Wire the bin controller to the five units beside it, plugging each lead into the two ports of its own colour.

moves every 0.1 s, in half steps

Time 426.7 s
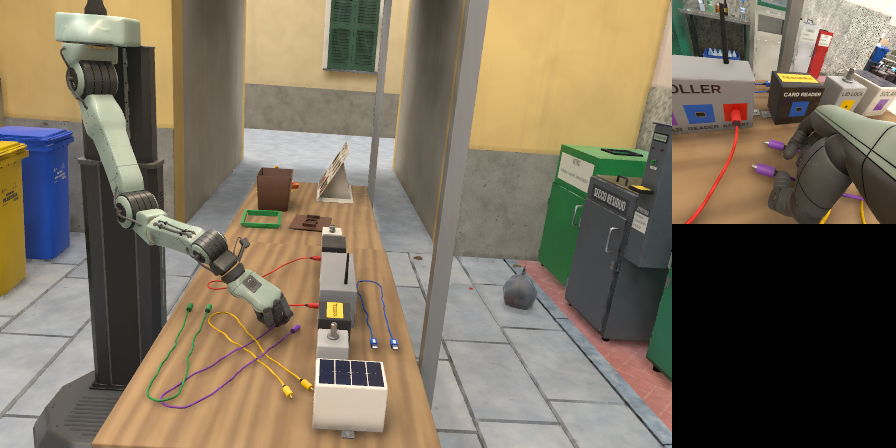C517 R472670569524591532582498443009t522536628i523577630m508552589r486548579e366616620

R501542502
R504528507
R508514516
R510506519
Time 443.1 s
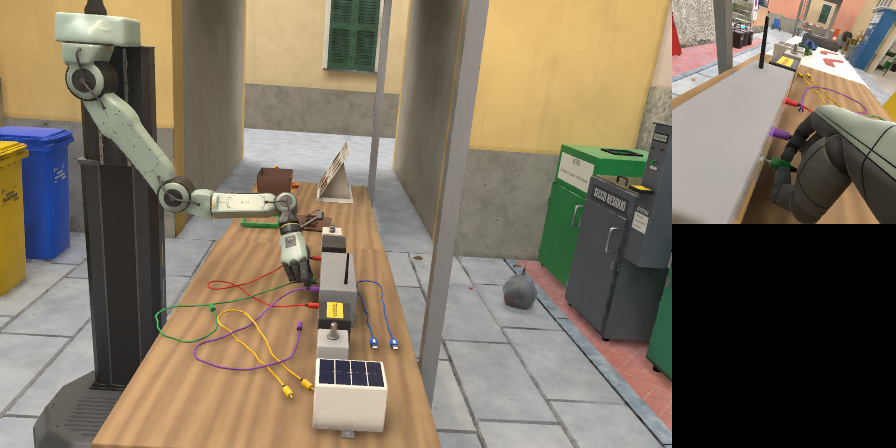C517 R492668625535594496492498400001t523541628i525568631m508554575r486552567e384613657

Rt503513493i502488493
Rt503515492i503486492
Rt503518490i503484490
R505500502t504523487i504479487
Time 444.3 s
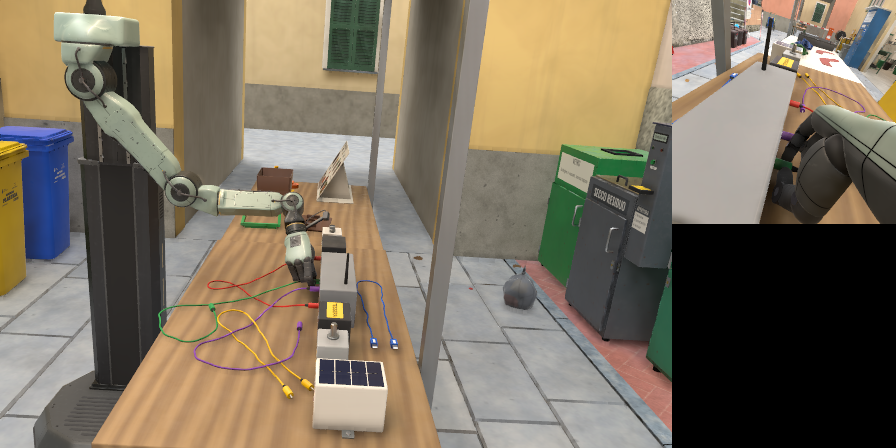C517 R495668626534594494488498401000t521542628i525568630m508554575r486551567e390608657

hold
hold
R507500501t504518490i504482489
R496498500t501506498i501494498
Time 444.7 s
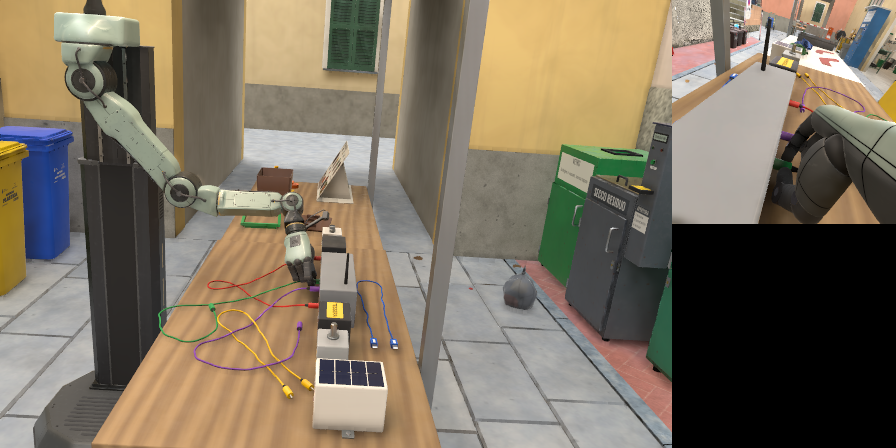C517 R495668626535593494488498401000t521542628i525568630m508554575r486551567e390609657

R491486500t500499500i500499500
R486474499i500501500
R473466492501490502500t499499499
R462464484501480502500i500502499m500500501r500500501
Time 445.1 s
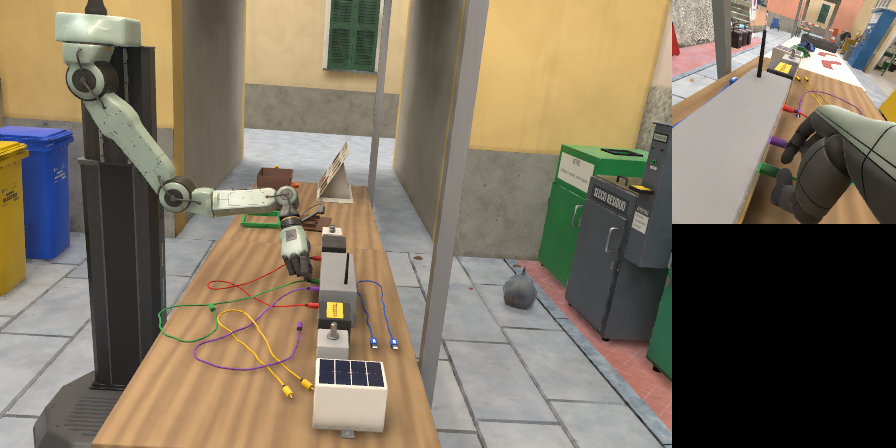C517 R491662624534594496494498400002t521540628i524569631m508554575r486551568e385612657

R454474473498470501500t500496500i499506500m500499506r500498505
R446488463499460503500t501495501i499508500m500497509r500497508
R439500458499452503500m500498509r500497508
R439500458499450503500t501499500m500500507r500499506
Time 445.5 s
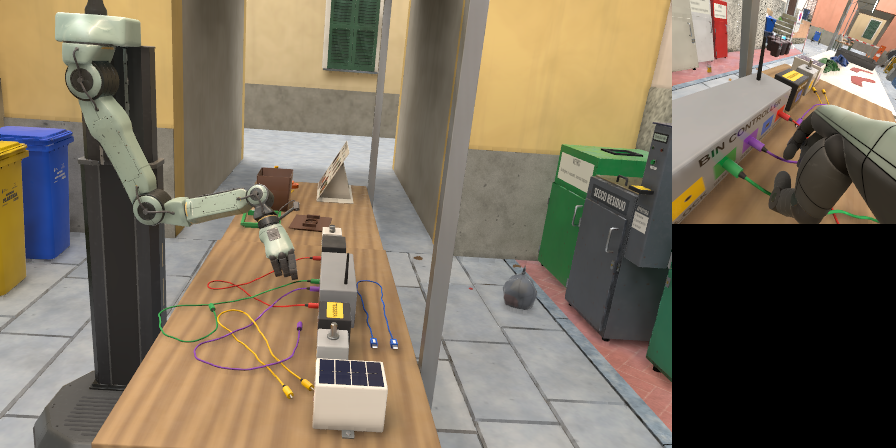C517 R479660617532595506526498403009t521536629i523576630m508552585r486548576e367623652

R443500460499448503500t501500500m499501505r500500504
R449500464498448501500
R454502465498452501500m500500502
R455500467498452501500r500500501
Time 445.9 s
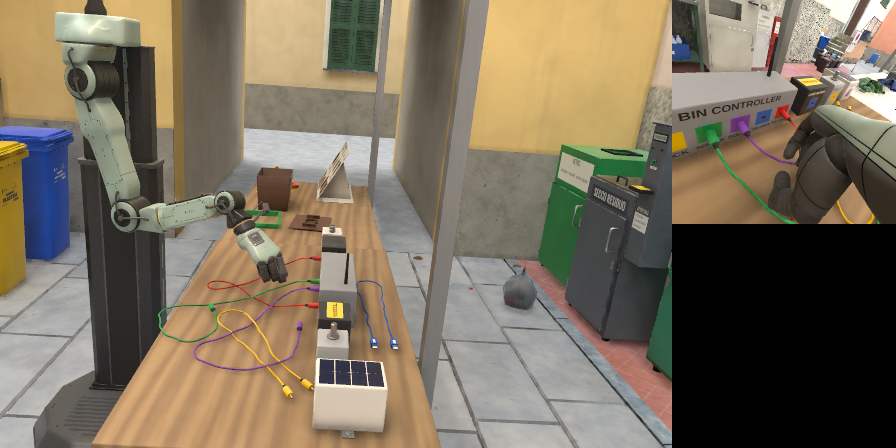C517 R467659609526595517560498420010t522536629i523577631m508552589r486548579e352628647

R455500467498452501500
R455500467498452501500
R458498468498450501500
R456502469497450504500
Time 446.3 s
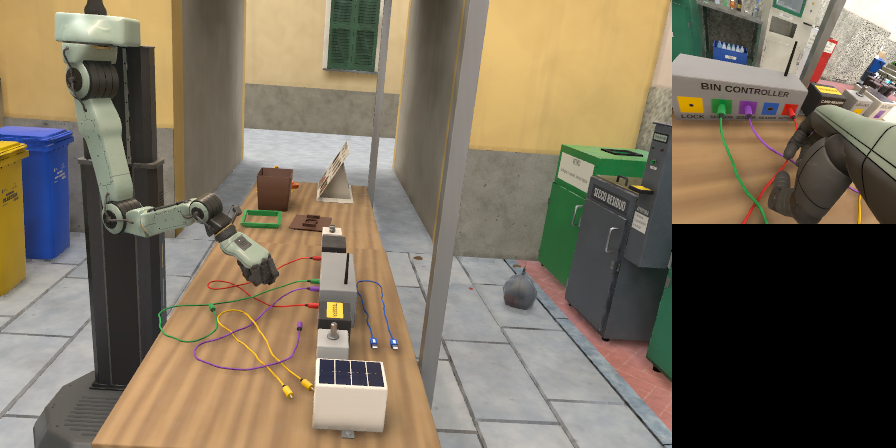C517 R458659603519595523583497445010t522536629i523577631m508552590r486548580e347629643

R455502467496450502500
R452500465498446501500
R445498461498444501500
R439500458496442502500
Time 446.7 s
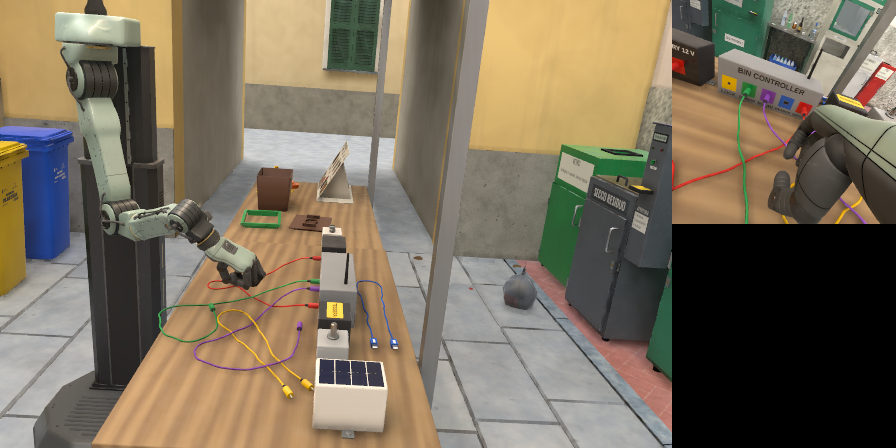C517 R445659594507596526599496488010t522536629i523577631m508552590r486548580e348627635

R434502453496440502500
R433504452498444501500
R436506457498452501500
R455522472499468503500
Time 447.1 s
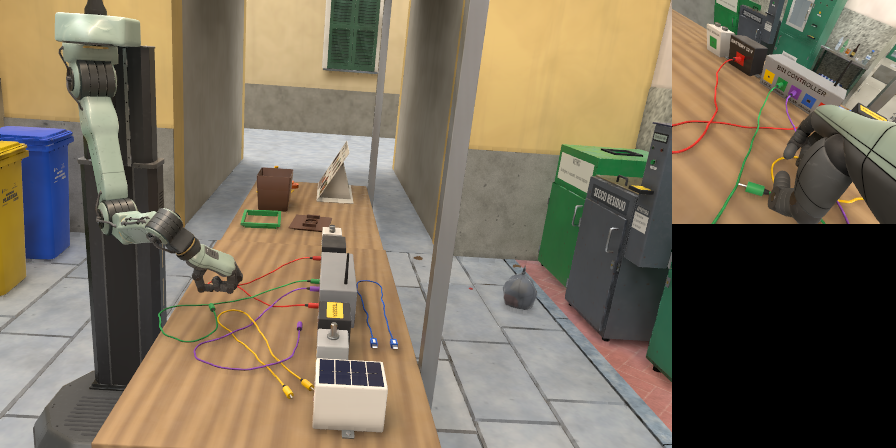C517 R432660585498597525597495524010t522536629i523577631m508552590r486548580e351624624

R480538488499484503500
R494530497
R498512501
R500502500
